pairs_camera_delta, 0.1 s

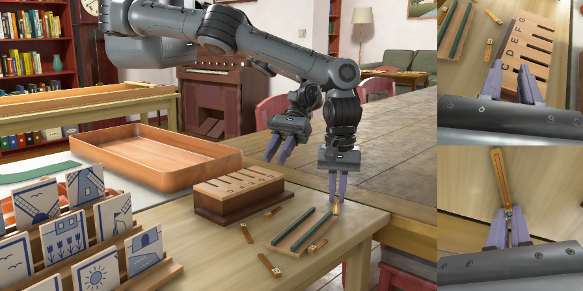R 284 122 990, 2 96 26, -96 -6 29, 11. L 138 29 1014, -48 74 -47, -80 -15 59, 27. Base. Camera 398, -2 -96 -26

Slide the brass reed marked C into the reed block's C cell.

R: position x=+0 y=-6 z=-1 rotation rx=+0.0 ry=+0.0 rz=-0.1 grip=-11 | L: position x=+0 y=+0 z=+0 | base forward=+0 left=+0 turn_left=+0.0
